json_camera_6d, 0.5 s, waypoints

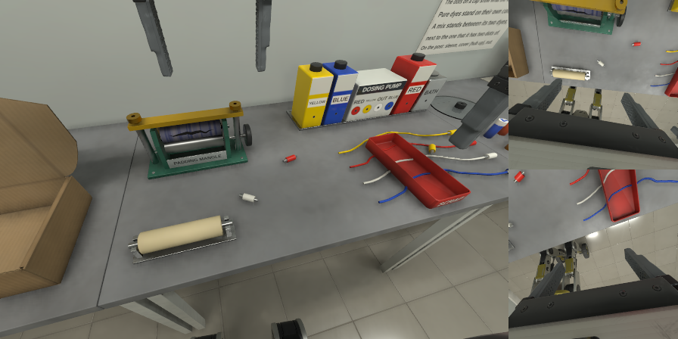R 327 -47 263, 0 69 72, 99 -10 10, 110. L -52 -138 259, 0 69 72, 99 -10 10, 110. Base. Head -8 46. Camera 402, 0 -69 -72
{"right": {"position": [0.327, -0.047, 0.263], "rotation": [-0.139, -0.712, 0.688, 0.990, -0.100, 0.096], "gripper": 0.110}, "left": {"position": [-0.052, -0.138, 0.259], "rotation": [-0.139, -0.713, 0.688, 0.990, -0.100, 0.096], "gripper": 0.110}, "base": [0.000, 0.000, 0.000], "head": [-0.138, 0.803]}

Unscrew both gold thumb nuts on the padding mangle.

{"right": {"position": [0.327, -0.047, 0.263], "rotation": [-0.138, -0.712, 0.688, 0.990, -0.100, 0.096], "gripper": 0.110}, "left": {"position": [-0.052, -0.138, 0.259], "rotation": [-0.139, -0.712, 0.688, 0.990, -0.100, 0.096], "gripper": 0.110}, "base": [0.022, 0.001, 0.034], "head": [-0.139, 0.802]}
